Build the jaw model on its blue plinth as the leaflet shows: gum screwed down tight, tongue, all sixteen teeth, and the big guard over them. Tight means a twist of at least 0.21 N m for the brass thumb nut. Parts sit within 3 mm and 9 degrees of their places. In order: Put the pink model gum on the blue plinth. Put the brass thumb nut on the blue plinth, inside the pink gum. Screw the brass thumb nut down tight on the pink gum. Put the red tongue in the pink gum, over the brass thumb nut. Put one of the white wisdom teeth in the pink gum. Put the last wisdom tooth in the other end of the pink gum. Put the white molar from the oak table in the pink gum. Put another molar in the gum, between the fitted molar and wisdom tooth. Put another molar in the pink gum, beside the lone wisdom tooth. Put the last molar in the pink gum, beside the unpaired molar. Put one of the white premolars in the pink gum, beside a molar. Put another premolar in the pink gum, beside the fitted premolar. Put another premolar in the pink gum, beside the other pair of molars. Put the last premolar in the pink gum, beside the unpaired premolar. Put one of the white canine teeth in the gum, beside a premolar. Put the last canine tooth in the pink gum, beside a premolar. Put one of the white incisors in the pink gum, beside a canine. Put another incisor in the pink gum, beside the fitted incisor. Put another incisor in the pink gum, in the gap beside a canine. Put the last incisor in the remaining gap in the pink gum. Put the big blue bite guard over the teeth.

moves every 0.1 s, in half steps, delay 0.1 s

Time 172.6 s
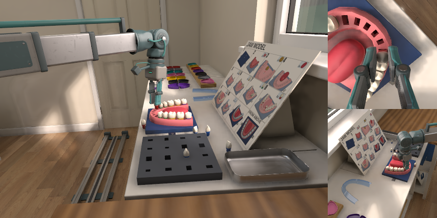C521 R488566448491599489428501570016e474509438

R500514500
R500514500
R500510500
hold
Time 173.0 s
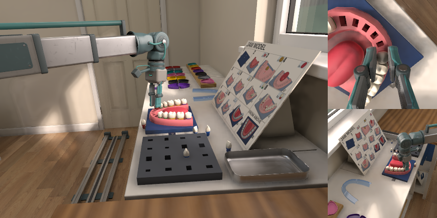C521 R488568448491599489428501570016e474511438

hold
R500502500501500502510
R500502500501500502507
hold
hold
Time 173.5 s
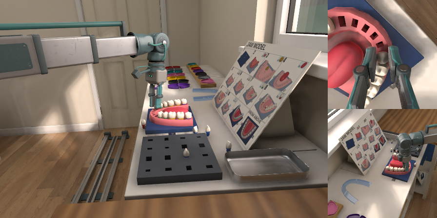C521 R488569448491599489428501570017e474512438

R500490500
R499472498499502498500
R494460489501514496504
R484460469501536491500
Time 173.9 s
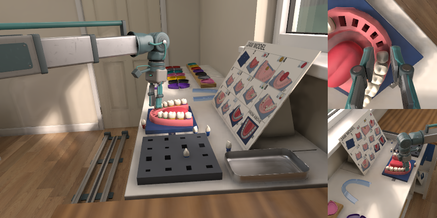C521 R488568448490599490428500570023e474511438

R472472446503562489500
R465484429504582486500
R460498420504594486500
R457512417506598486500
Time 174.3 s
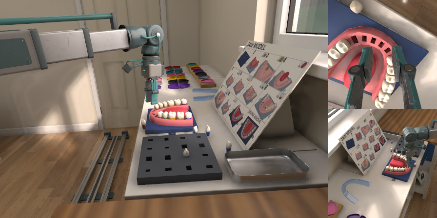C521 R485562442493599492447503585027e468506429

R461528424506590487500
R469540443506568492500
R481538466505544496500
R493526483
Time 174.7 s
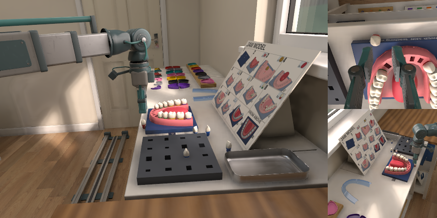C521 R477565427499600499505501600027e457509414

hold
R499502498
hold
hold
R500512500497500499500
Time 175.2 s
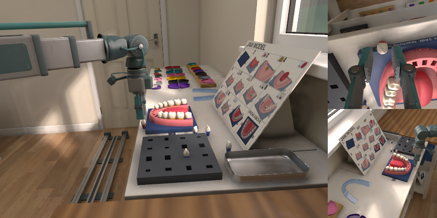C521 R476569425500600500514500599027e456511411

R500526500
R500534500
R500534500
R500522500
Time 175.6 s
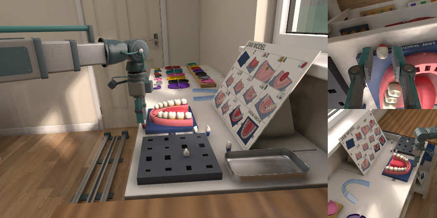C521 R476572425500600499514501599027e455514412

hold
hold
hold
R500502500500500500473
hold
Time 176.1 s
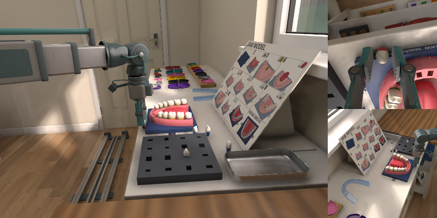C521 R476575425500600499514501599027e455516412

hold
hold
hold
hold
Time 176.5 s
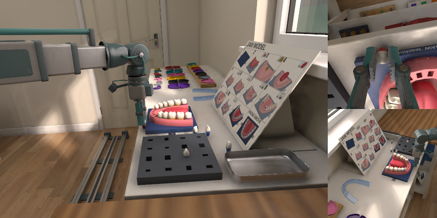C521 R476575425500600499514501599017e455517412

hold
hold
R503474501500504500500
R508448504500512500500
R522430510500534500500
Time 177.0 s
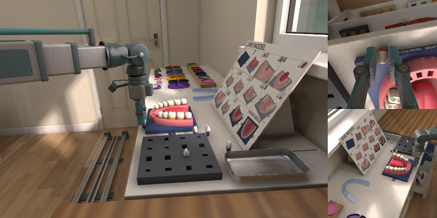C521 R476574425500600499515501599016e456516412

R537430518500556500500
R550452524500574500500
R555478527500580500500
R545504521500568500500
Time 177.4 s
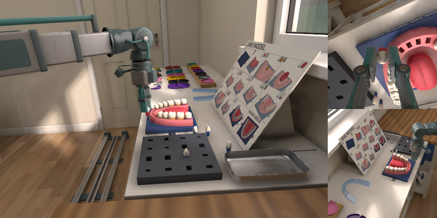C521 R482563428500600499541501591016e461506414

R532518515500548500500
R515518508500526500500
hold
hold
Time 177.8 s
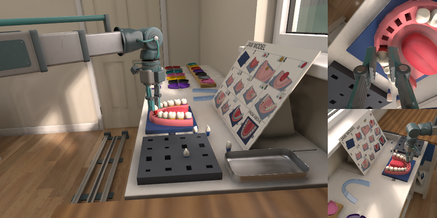C521 R488564431500600499569501573016e467508418

R500500500
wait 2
R500502500
R502506499
R502512499500498500500
R502514499
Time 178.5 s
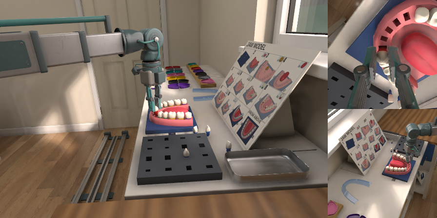C521 R488565431500600499570501572016e467508418

R500514500
R500514500
R500514500
R500514500
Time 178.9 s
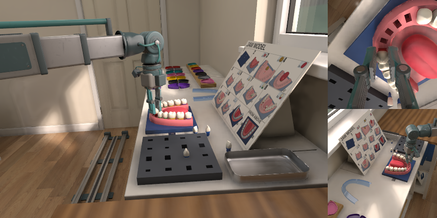C521 R488567431500600499569501572016e468510418

R500512500
hold
hold
hold
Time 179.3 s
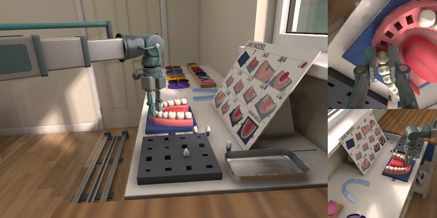C521 R488569431500600499569501572016e468512418

R500502500500500500510
R500502500500500500507
hold
hold
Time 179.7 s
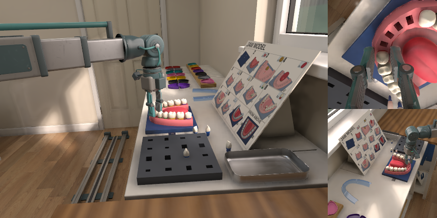C521 R488570431500600499569501572027e468512418

R500494500
R500478500
R505462496500504500500
R517460486502514499500
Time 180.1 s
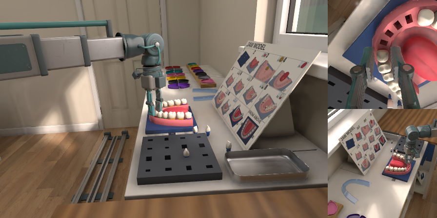C521 R488568431500600499569501572024e468511418

R535468472504528501500
R563478453509548501500
R584486435511564501500
R602496423513576502500
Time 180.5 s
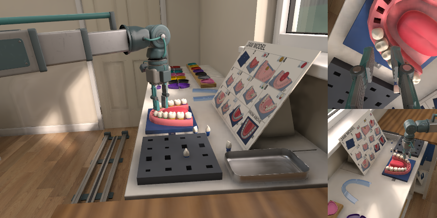C521 R496562425500600503582499558024e472506413

R606506418514582504500
R605516420512578505500
R591524431510568505500
R566532450508550504500
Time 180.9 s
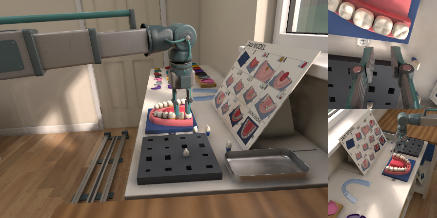C521 R513563412500599510599499514024e488507398

R540532468505532503500
R518524484503516501500
hold
R502502499
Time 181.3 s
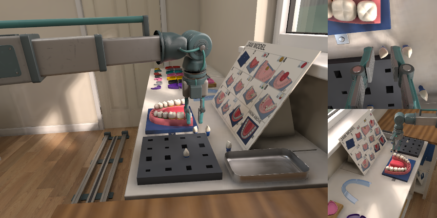C521 R520568406500599514600500495024e496511391

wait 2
R500514500
R500526500
R500534500
R500534500
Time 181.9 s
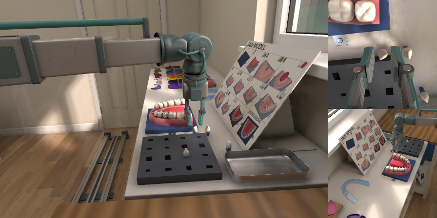C521 R521570406501599514600500495024e497513391

R500524500
R502512499501500497500
hold
R500500500
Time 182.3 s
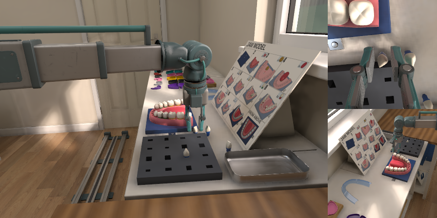C521 R521575406501599514600500495024e497517391

hold
R500500500500500500476
hold
R500500500
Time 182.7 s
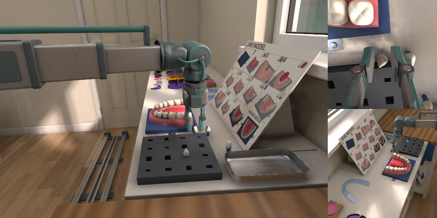C521 R521575406502599514600499495023e496517390

hold
hold
hold
hold
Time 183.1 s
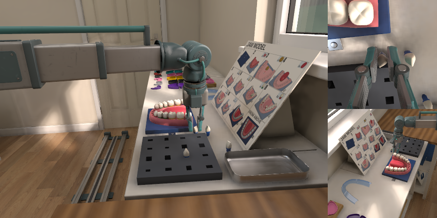C521 R521575406501599514600499495014e496517390

hold
R497474503500498500500
R492448507498492501500
R473420521498474501500
R451412539497452499500
